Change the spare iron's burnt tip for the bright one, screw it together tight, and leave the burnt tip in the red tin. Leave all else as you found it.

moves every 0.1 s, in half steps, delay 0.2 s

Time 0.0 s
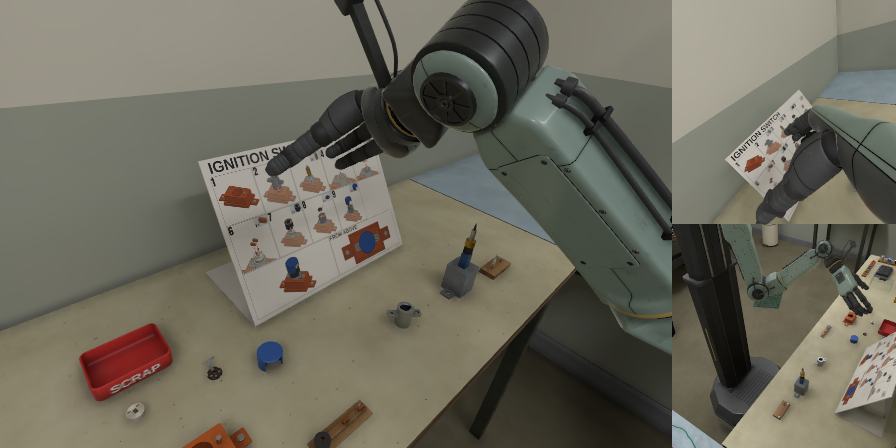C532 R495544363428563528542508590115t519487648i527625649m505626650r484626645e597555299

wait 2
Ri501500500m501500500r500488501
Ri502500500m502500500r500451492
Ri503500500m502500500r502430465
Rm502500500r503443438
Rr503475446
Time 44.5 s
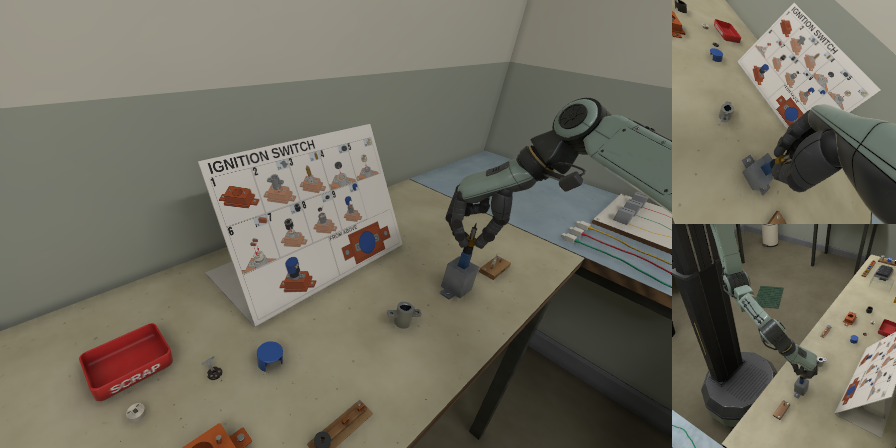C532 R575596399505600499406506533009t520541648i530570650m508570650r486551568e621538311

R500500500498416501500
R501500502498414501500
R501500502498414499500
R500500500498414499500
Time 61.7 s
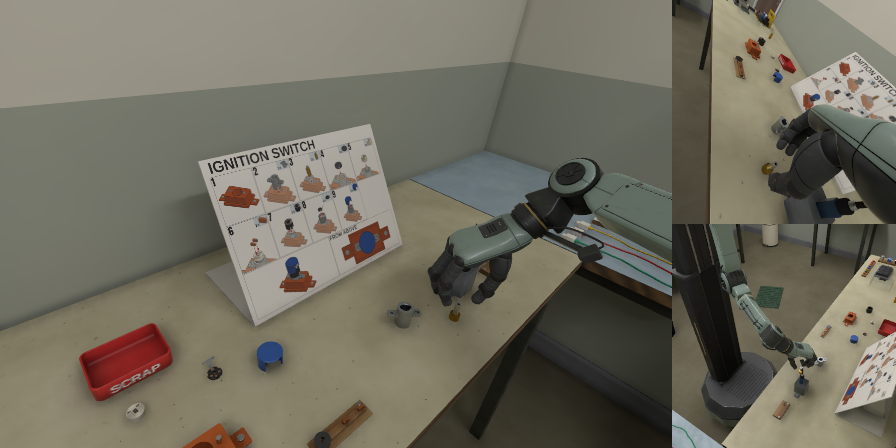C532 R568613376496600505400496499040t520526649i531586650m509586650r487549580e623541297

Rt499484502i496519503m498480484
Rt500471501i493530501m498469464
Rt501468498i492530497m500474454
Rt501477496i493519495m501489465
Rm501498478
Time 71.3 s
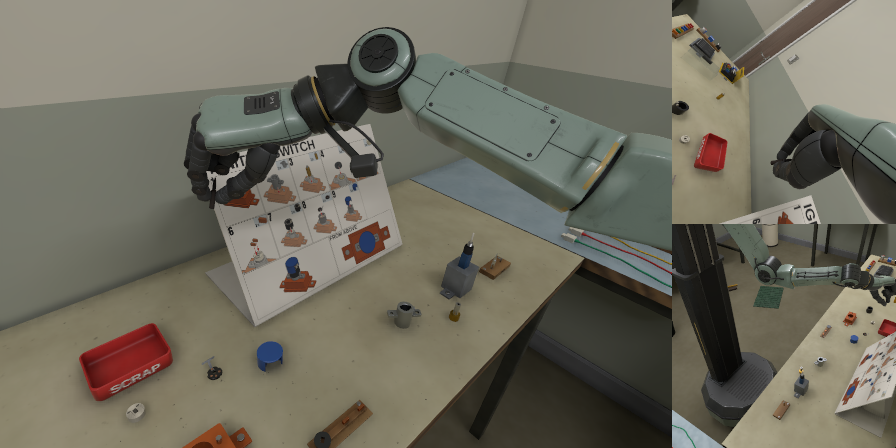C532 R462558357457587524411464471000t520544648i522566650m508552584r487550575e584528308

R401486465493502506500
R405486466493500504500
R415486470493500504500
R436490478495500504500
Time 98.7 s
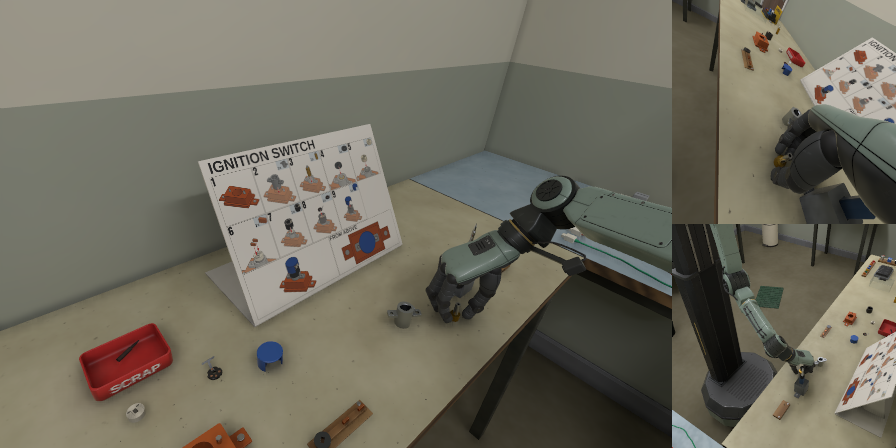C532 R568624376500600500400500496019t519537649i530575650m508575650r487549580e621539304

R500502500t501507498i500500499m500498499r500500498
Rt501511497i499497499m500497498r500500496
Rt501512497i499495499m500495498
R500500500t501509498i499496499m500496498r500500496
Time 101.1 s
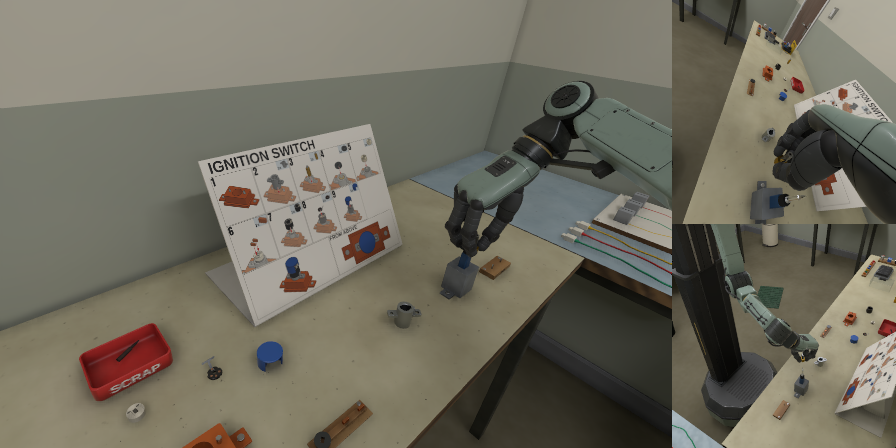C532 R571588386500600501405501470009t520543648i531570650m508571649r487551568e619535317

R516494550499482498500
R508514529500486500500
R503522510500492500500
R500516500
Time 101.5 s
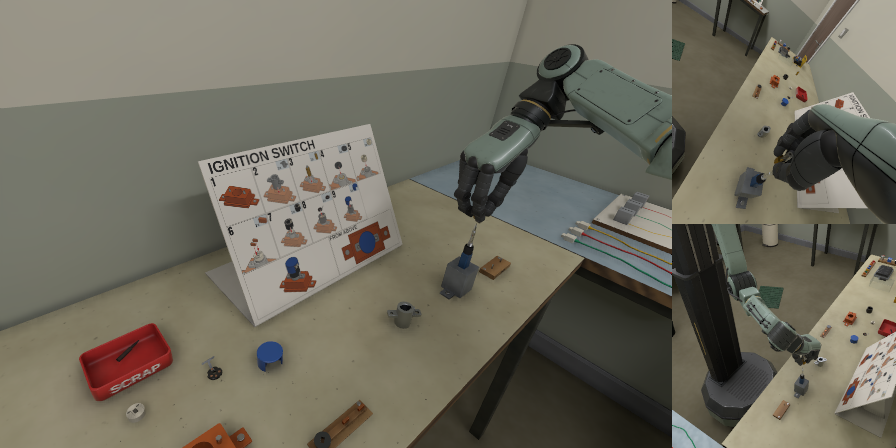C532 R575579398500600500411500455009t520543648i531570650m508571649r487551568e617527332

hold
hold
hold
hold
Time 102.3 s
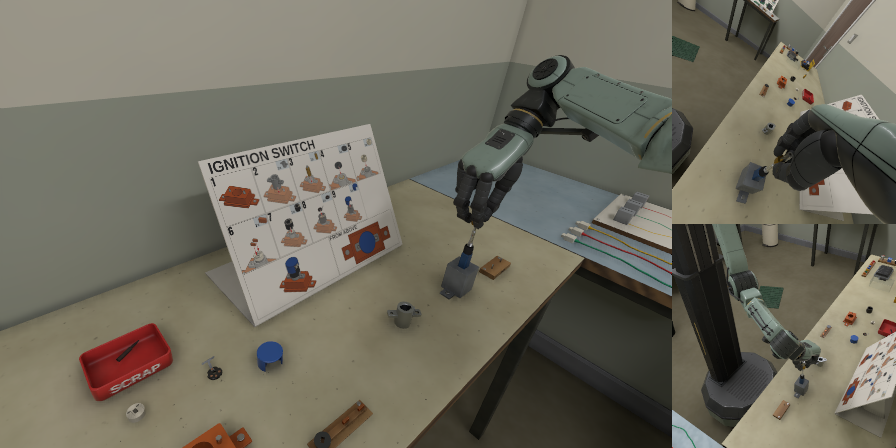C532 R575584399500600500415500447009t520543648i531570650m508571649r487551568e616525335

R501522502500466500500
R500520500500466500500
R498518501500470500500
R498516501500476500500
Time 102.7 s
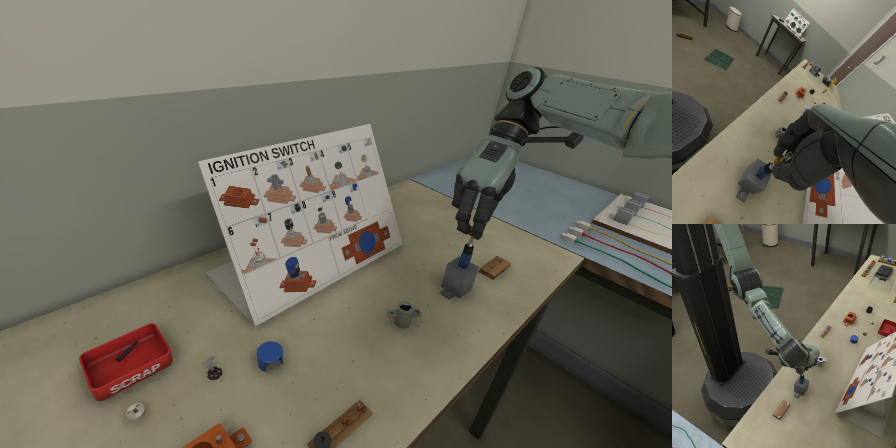C532 R575590399500600500431500427009t520543648i531570650m508571649r487551568e613519342

R500516500500480500500
R500514500500478500500
R498506501502466499500
R498502501501454498500
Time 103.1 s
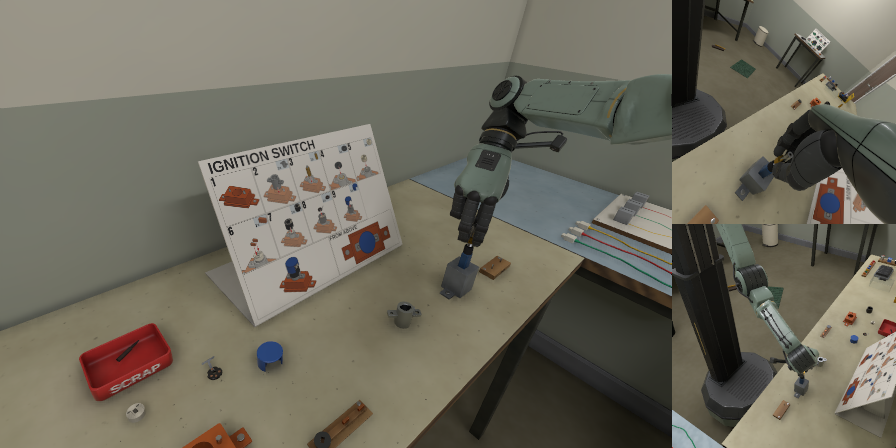C532 R575594399500600500446500416009t520543648i531570650m508571649r487551568e610513348

R500502500499466498500t499509498i499495498r500501500
R498502501
R500504500
R502502499500502500500
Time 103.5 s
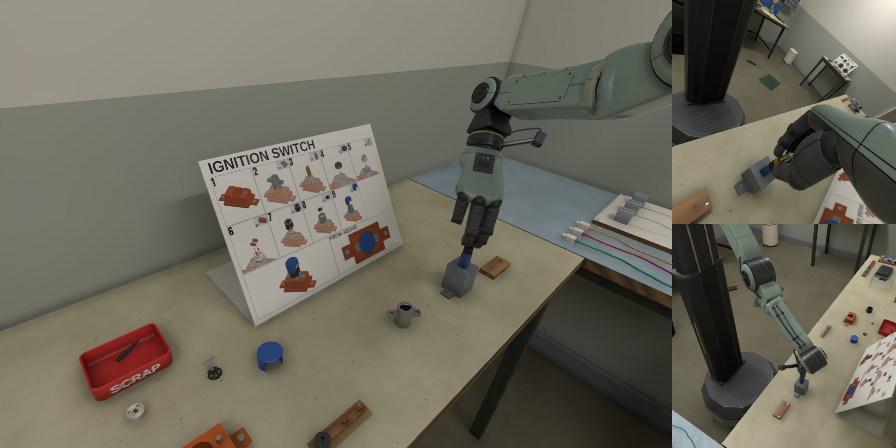C532 R575595399500600500469500405009t519542648i531570649m508571649r487552567e604503355

R502502499500518500500t500511497
R500502500500538500500
R499502498500546500500
R501502498500548500500
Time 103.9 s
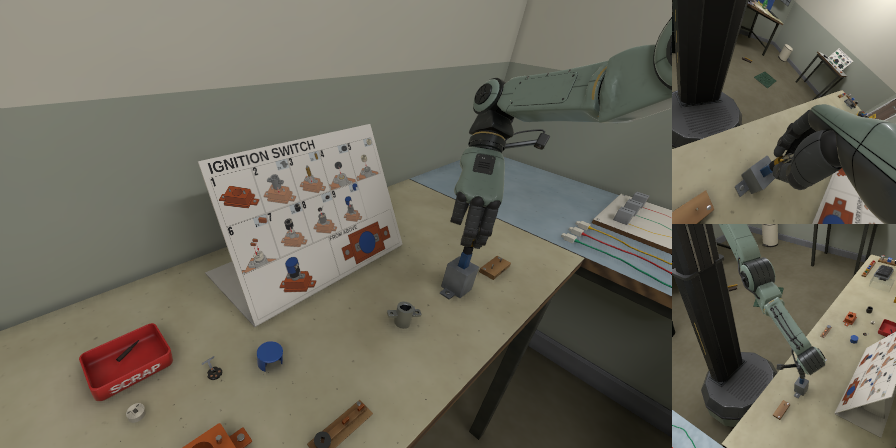C532 R575595399501600500460500408009t518542649i531569649m508571649r487552568e604504355

R501502498500554500500
R499502498501564502500
R499502498502572501500
R501502498502578499500t502510497
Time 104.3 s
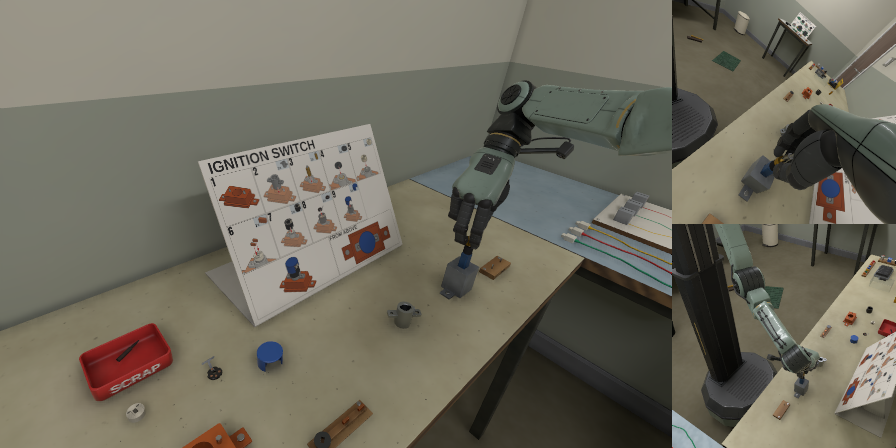C532 R575595399501600500428500431009t518542649i531569649m508571649r487552568e612516345

R501502498500584500500
R499502498501586502500
R499502498502584501500
R499502496502580501500
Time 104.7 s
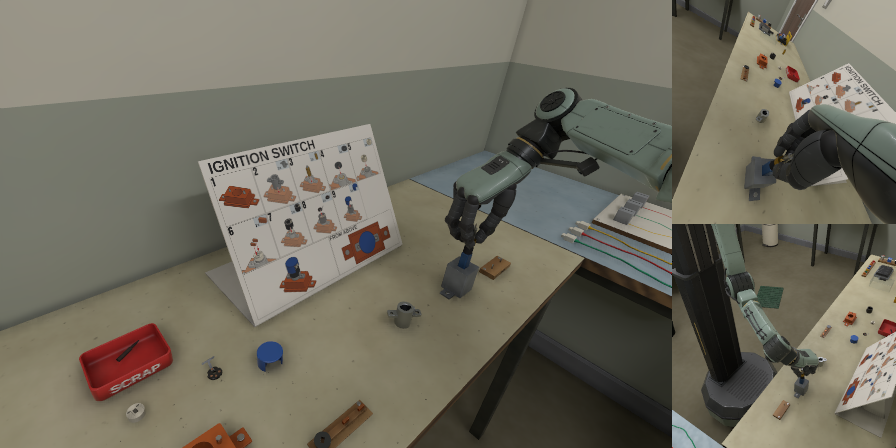C532 R575595399501600499401501484009t519542649i531569649m508571649r487552568e619530328

R499502496501576502500
R499502498501570502500
R498502499502566499500
R498502499502562499500
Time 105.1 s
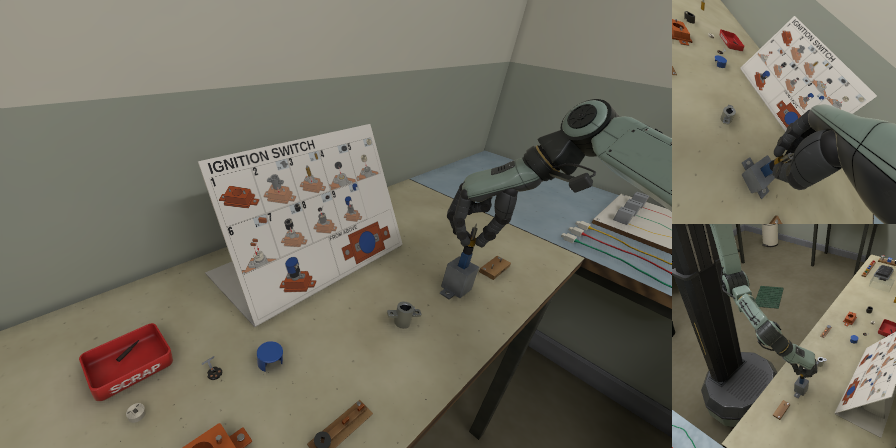C532 R575595398500600499409501542009t519542649i531570649m508571649r487552568e622538309

R499502498502558499500
R499502498502556499500
R498502499502556499500
R498502501502554499500
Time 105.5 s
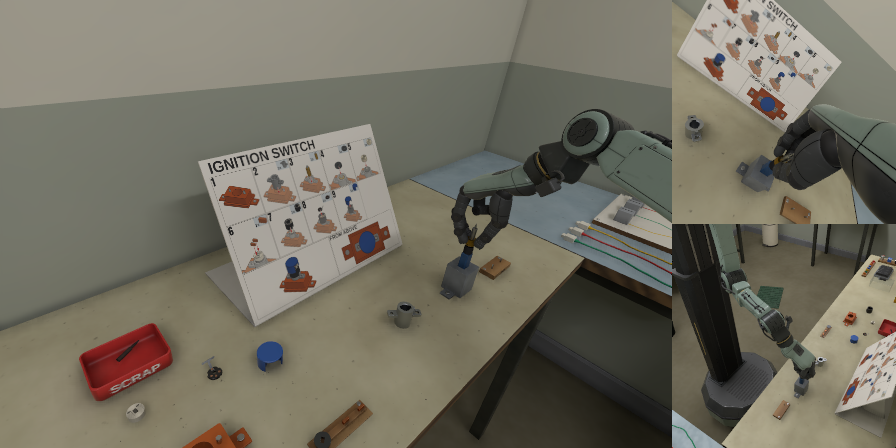C532 R575595398500600500437501578009t519542649i531570649m508571649r487552568e623541297

R498502501500552500500
R499502498500552500500
R499502498502554499500
R498502501502556499500
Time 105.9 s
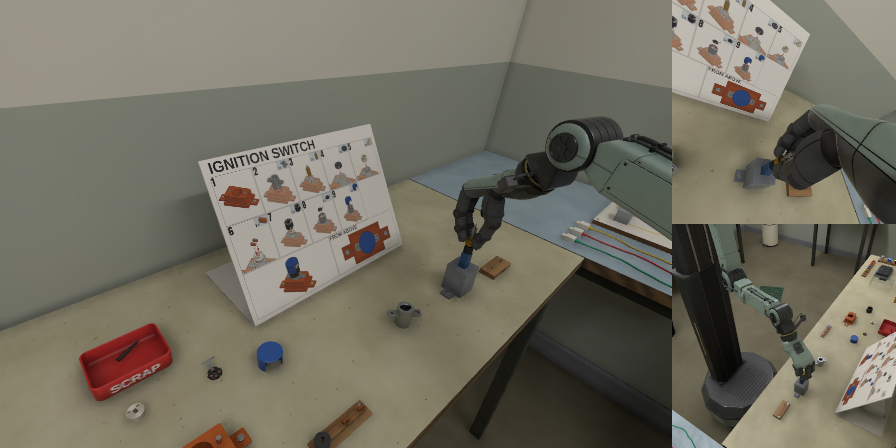C532 R575595398500600500473500596009t519542649i531570649m508571649r487552568e622542292

R498502501499556498500
R498502501499558498500
R498502501500560500500
R498502501500564500500
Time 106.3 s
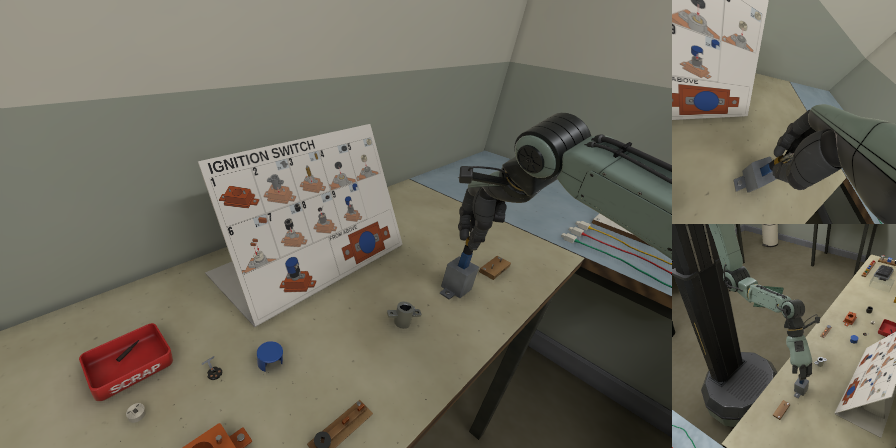C532 R574595398500600500516500599009t519542649i531570649m508571649r487552568e619541293

R498502501498570499500
R499502502498574499500
R499502502499578498500
R498502501500580500500
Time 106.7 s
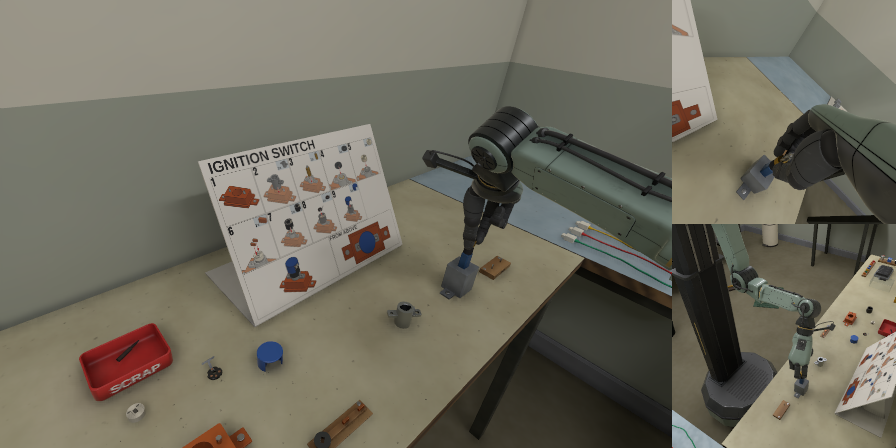C532 R574595399500600500562500578009t519542649i531570649m508571649r487552568e611539301

R499500502498582501500
R501500502496582501500
R501502502498580501500
R501500502498576499500
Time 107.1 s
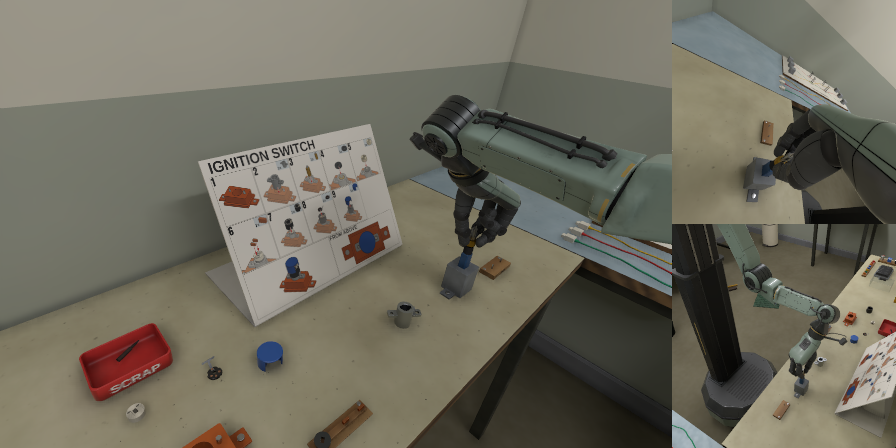C532 R574595399500600501596500528009t519542649i531570649m508571649r487552568e599531315

R501500502496572501500
R501500502498564501500
R500500500498550501500
R502500499499542502500
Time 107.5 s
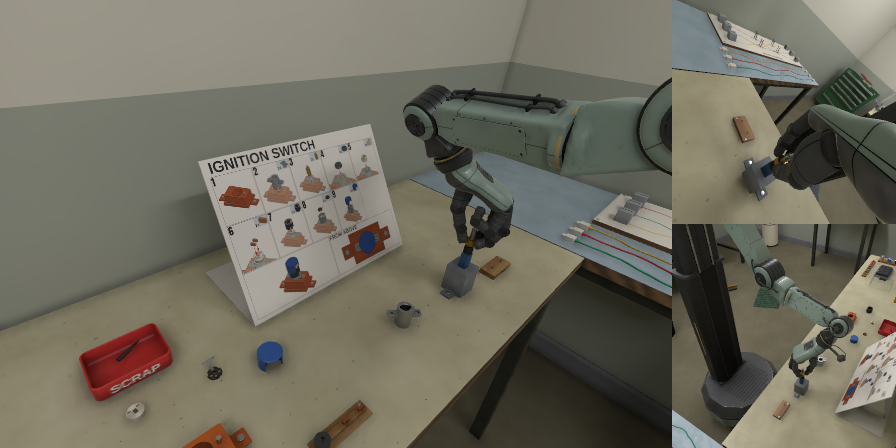C532 R574596399501600501596500471009t519542649i531570649m508571649r487552568e590519333

R501500502499540502500
R501500502498540501500
R500500500498532501500
R500500500499516502500
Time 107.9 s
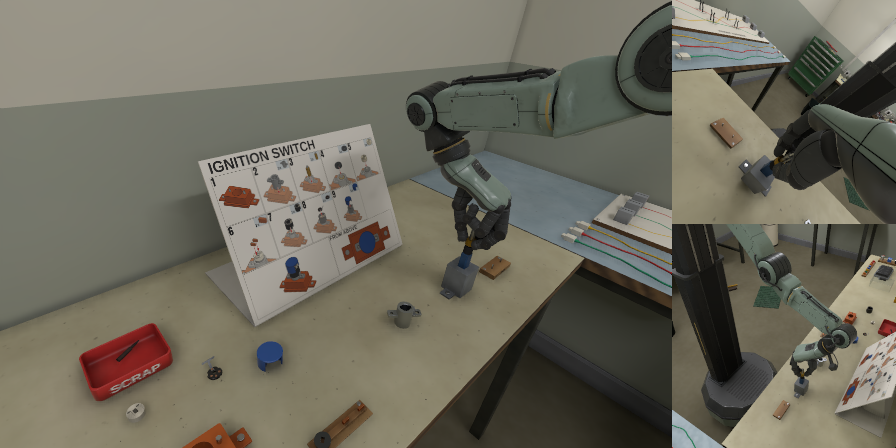C532 R574596399501600501581500441009t519542649i531570649m508571649r487552568e587507344

hold
R499500498500500500500
hold
R500500500
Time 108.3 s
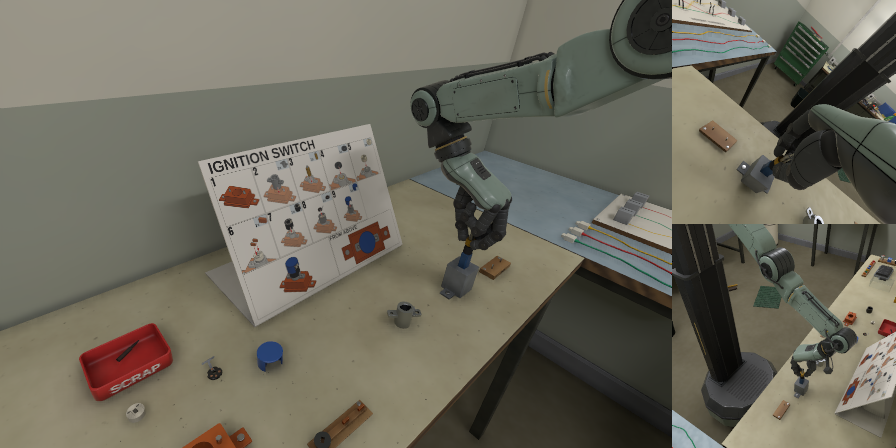C532 R574596399500600500574500433009t519542649i531570649m508571649r487552568e587500350

hold
hold
R500500500500498500500
R500500500500496500500t501504499i499498500m500498499
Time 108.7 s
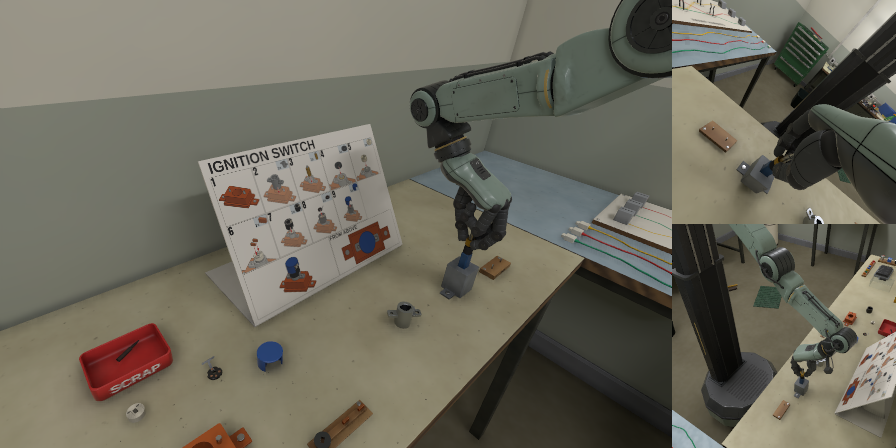C532 R574596399500600500574500433009t519542649i531570649m508571649r487552568e586500350

R500500500500494500500t500499500i500501500m500501500
R500502500500488500500
R500502500500474500500m500501500
R499500498500460500500t500499500i500501500m500501500
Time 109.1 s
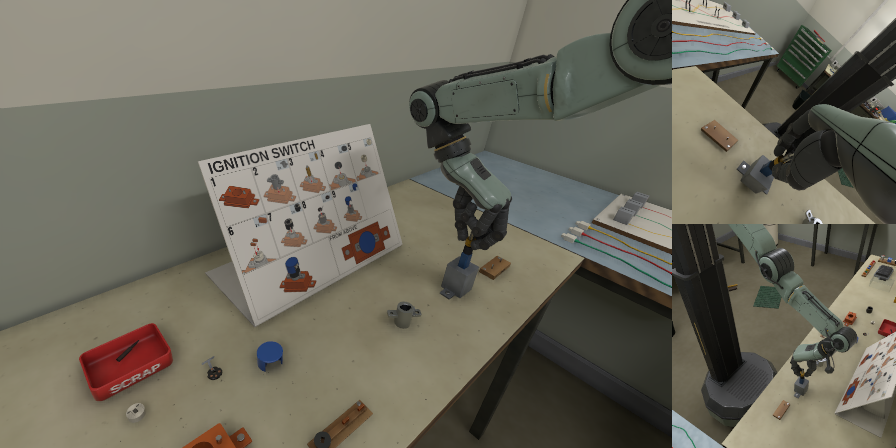C532 R574595400500600500577500436011t519541649i531571650m508572650r487552568e587501349

R499500496500452500500t500498500i500502500m500502500
R499500498502450499500t500496500i500504500m500504500
R499502498502442501500
R499502498501432502500t500497500m500501500r500498504
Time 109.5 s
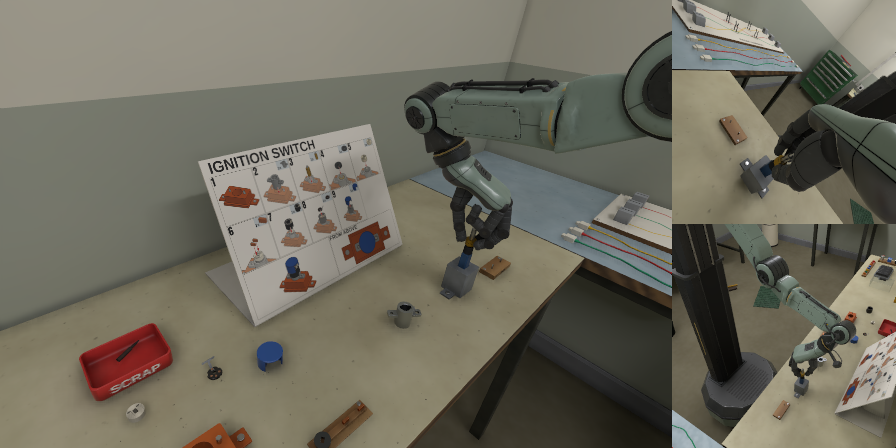C532 R574595399500600499593500462015t519539649i531572649m508574650r487552568e588512340

R499502498500428500500r500497507
R499502498502424499500i500501501r500497508
R499502498502418501500m500501500r500499507
R501500498501418502500m500501500r500500505
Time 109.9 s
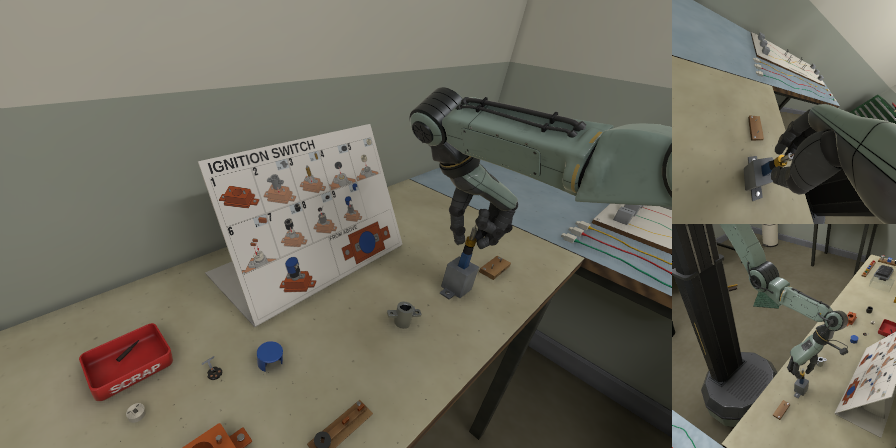C532 R574596399499600499599501513021t519536649i531575649m508576650r487549573e594525325

R501500498500418500500r500500503
R502502499502418501500
R500502500501422502500
R499500498501426502500
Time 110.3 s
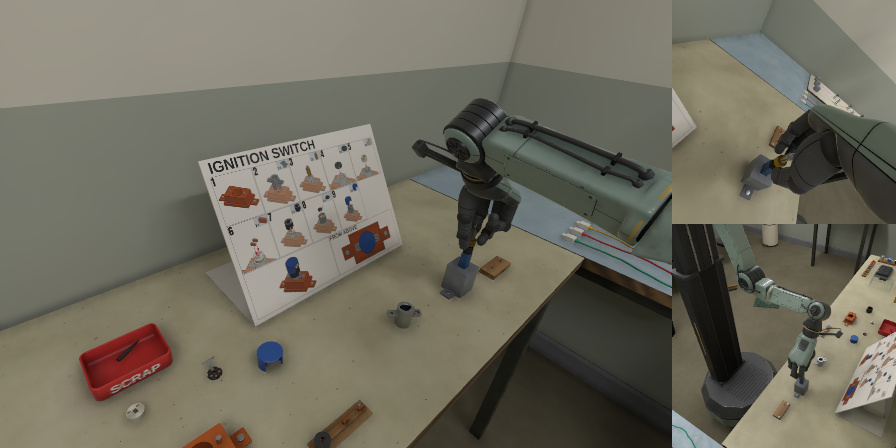C532 R574596399500600498573502569022t519536649i531576650m508577650r487549579e605536309

R500500500501430502500
R502500499501436502500
R500500500501440502500
R500502500501442502500
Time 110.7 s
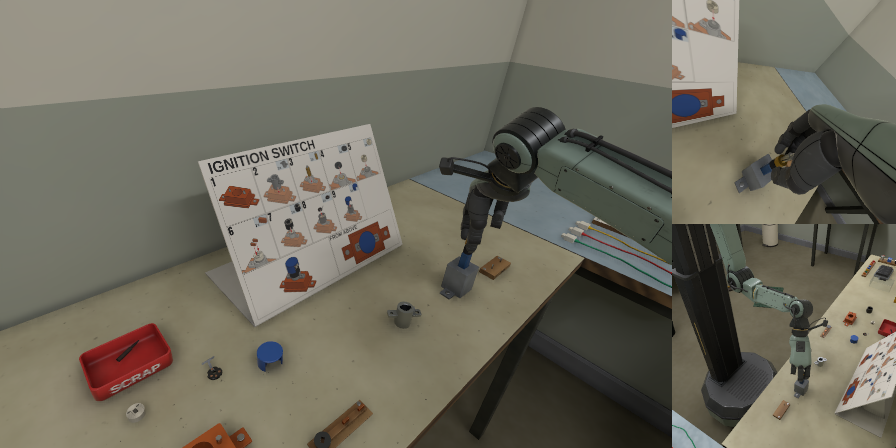C532 R574596398501600497526503597022t519536649i531576650m508577650r487548579e615540298

R502500501501444502500
R502500501501446502500
R500500500501446502500
R500500500499444502500
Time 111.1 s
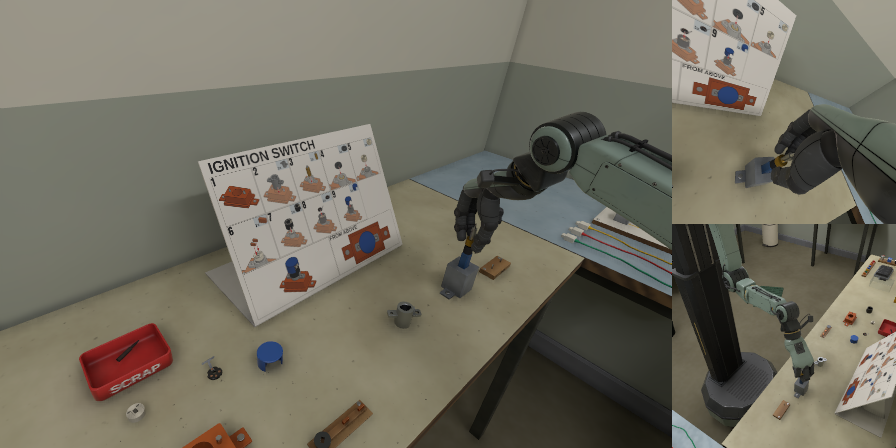C532 R575596398502600497482503598022t519536649i531576650m508577650r487548579e620542294

R501500502498444501500
R501500502498444501500
R501500502498444501500
R502500501498442501500
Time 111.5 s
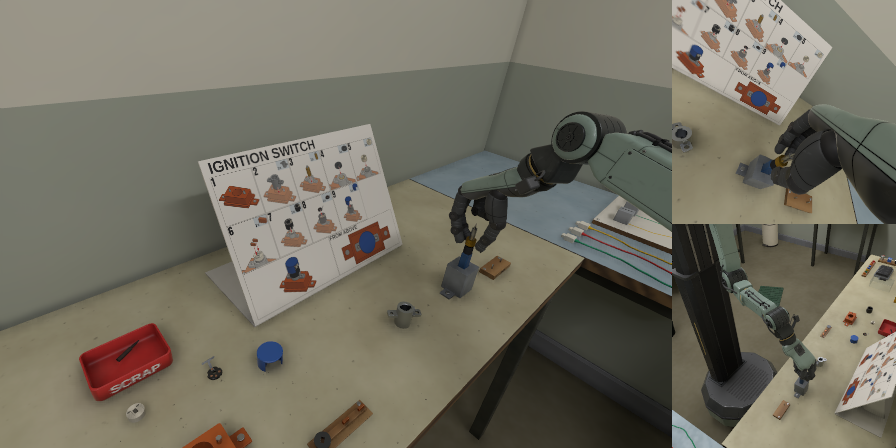C532 R575596398503600498442504582022t519536649i531576650m508577650r487548579e622541296

R502500501498438501500
R500500500498434501500
R500500500498430501500
R501500502498426499500
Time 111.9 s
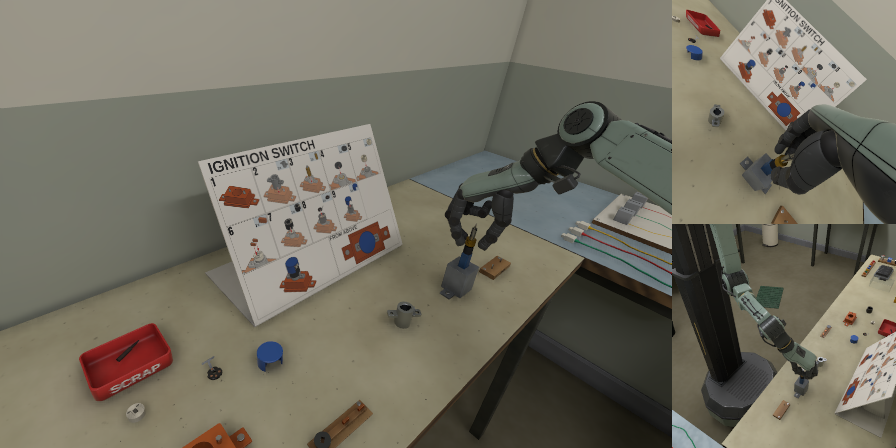C532 R575596398504600499412504547022t519536649i531576650m508577650r487548579e622539304

R501500502499424498500
R501500502498420499500
R500500500498416499500
R498498501498414499500
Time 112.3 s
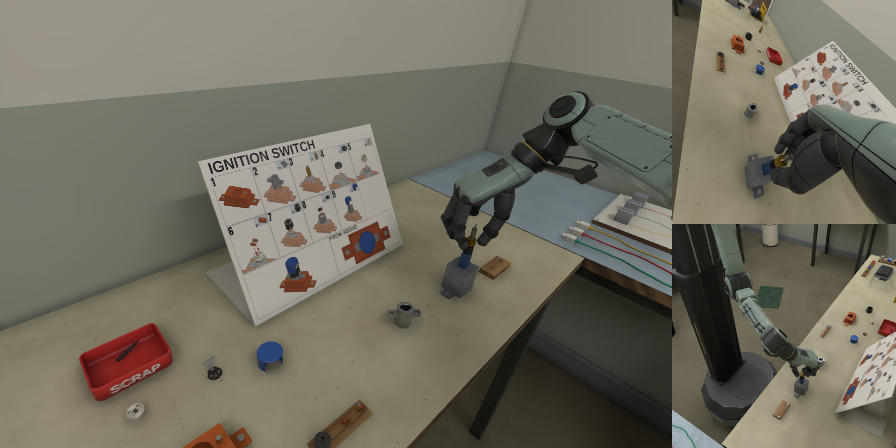C532 R575596399505600501400505492022t519536649i531576650m508577650r487548579e620534319

R500500500499414498500
R501500502499416498500
R498498501499416496500
R500498500499414496500
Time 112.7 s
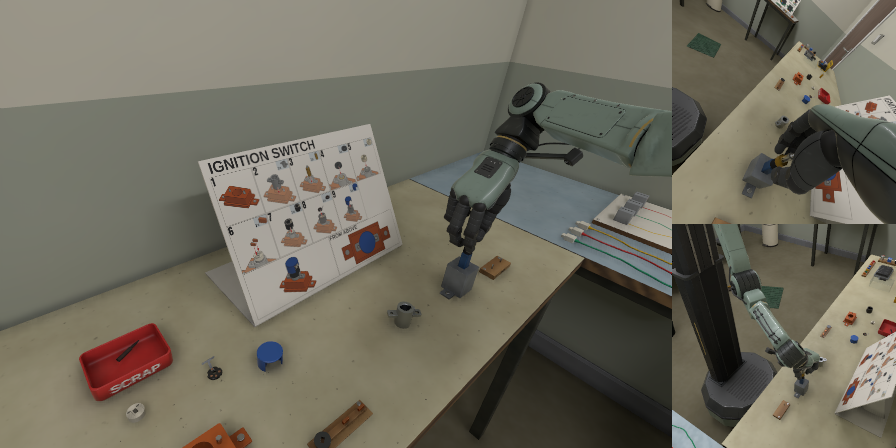C532 R575597399503600504426505433022t519536649i531576650m508577650r487548579e614523337

R499498498499412498500
R499498498499412498500
R498498501501420498500
R500498500501452498500
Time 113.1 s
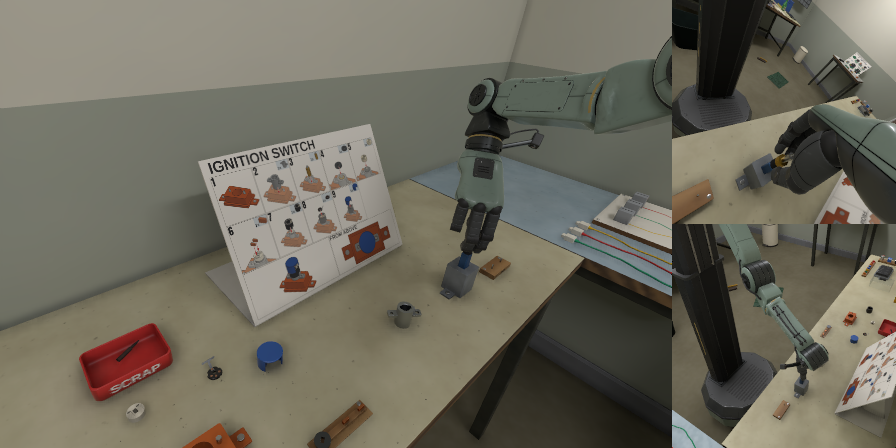C532 R575597399500600506483506402022t519536649i531576650m508577650r487548579e604508351

hold
hold
R500498500499500498500
hold
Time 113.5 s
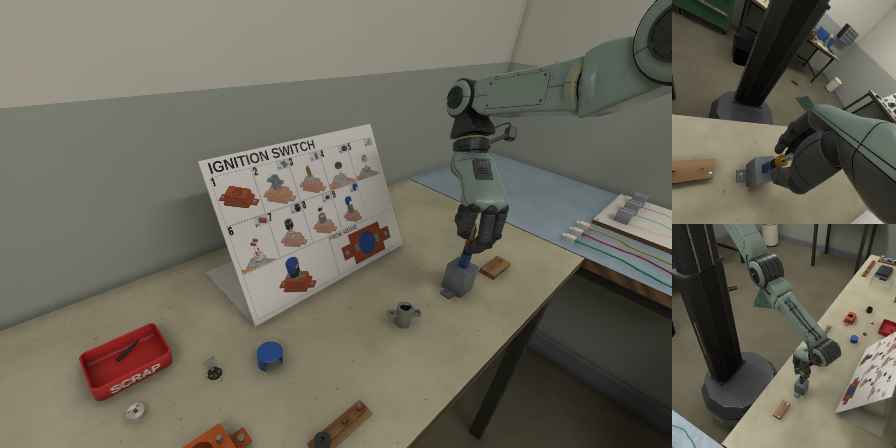C532 R575596399499600506512506401022t519536649i531576650m508577650r487548579e597502354

hold
R499502498t500503500i500497500m500498500
R499502498502502499500t500505500i500494500m500495500
R500500500502504499500t500505500i500494500
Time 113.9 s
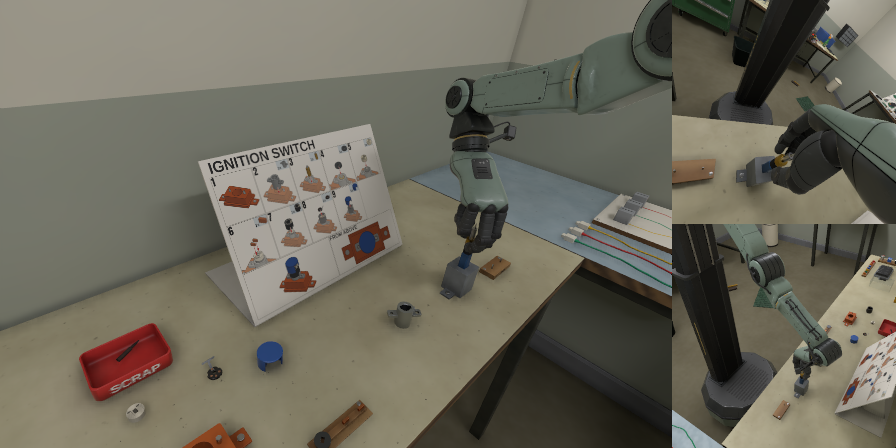C532 R574596399499600506512506401022t519536649i531576650m508577650r487548579e596501354

R502500499500508500500t500505500m500495500
R501500502500512500500t501502499i500498499m500500499
R500500500500520500500t501506498i499496498m500499499r500500498
R500500500500546500500t501508497i499495498m500498499r500500496
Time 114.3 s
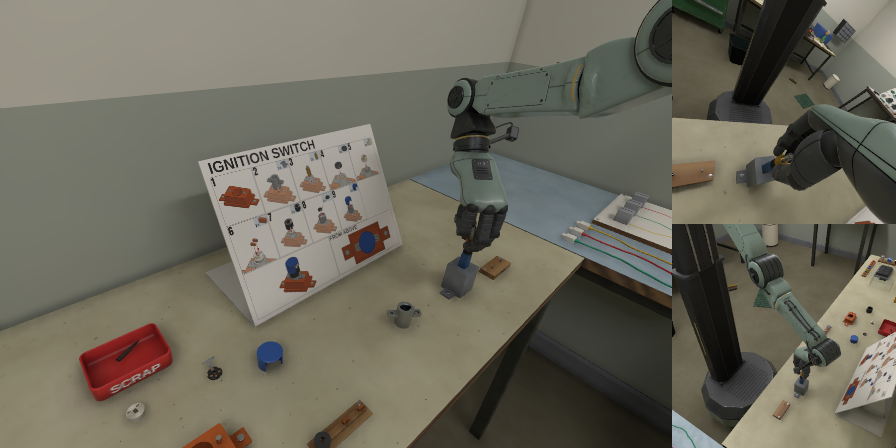C532 R575596399500600506508506400012t519540649i531571651m508571650r487548579e597502354

R502500499500572500500t501506499i499496499m500499500
R502500499501584502500t502506498m500498499r500500497
R502500499501586502500t502507498i499495498m500497499r500500497
R501500498501586502500t502509497i499494498r500500497
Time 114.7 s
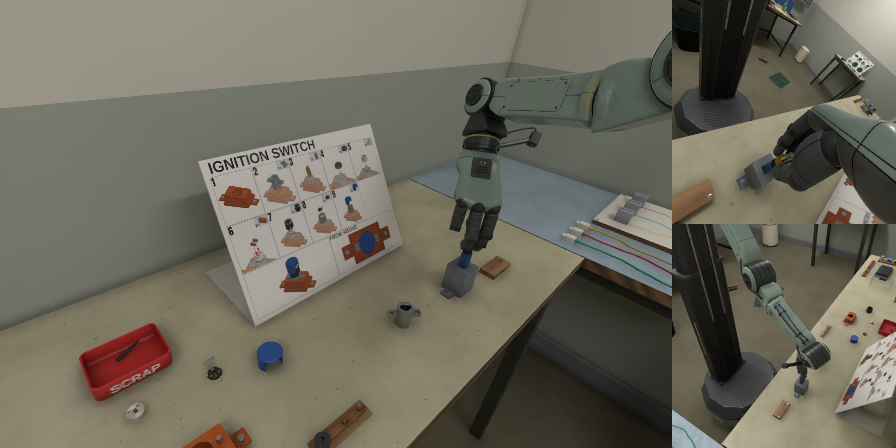C532 R575596399503600506467507406011t518541648i531571650m508572649r487549576e603508351

R499500498501586502500t503510497i499493498m500496498r500501497
R499502498502586501500r500501497
R499502498502586499500t503511497m500495498r500501497
R499500498500586500500m500496499r500501497
